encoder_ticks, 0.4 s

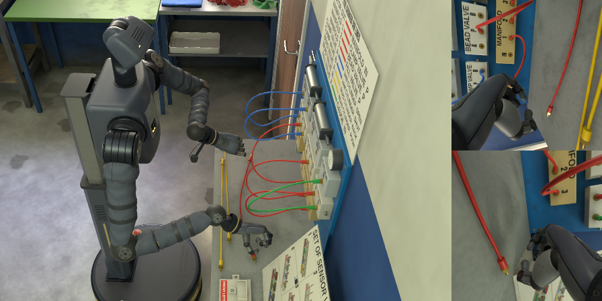R joints -4 27 -14 114 -7 -51 -11, 520 -296 861, 42 -51 -75, 85 51 13, 10, tips 17 29 106, 17 65 108, 6 44 74, -10 40 66, -21 40 59. L joints 38 35 -83 131 -16 -103 36, 420 137 922, 38 55 -74, -87 48 -9, 10, tips 17 -29 106, 18 -65 108, 7 -43 75, -10 -40 66, -22 -39 59. Torso joints 758. Base. Camera 408 -1213 2197, -2 73 -68, 100 4 1
1999,2355,1893,3344,1970,1465,1922,10,17,29,106,17,65,108,6,44,74,-10,40,66,-21,40,59,2477,2447,1105,3541,1861,875,2462,10,17,-29,106,18,-65,108,7,-43,75,-10,-40,66,-22,-39,59,758,0,0,2048

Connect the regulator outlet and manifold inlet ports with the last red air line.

2016,2258,1885,3350,1823,1293,1952,10,17,29,107,17,65,108,6,44,74,-10,40,66,-21,40,59,2455,2454,1176,3372,1925,921,2516,10,18,-29,106,18,-65,108,7,-43,75,-10,-40,65,-22,-39,59,757,0,0,2048
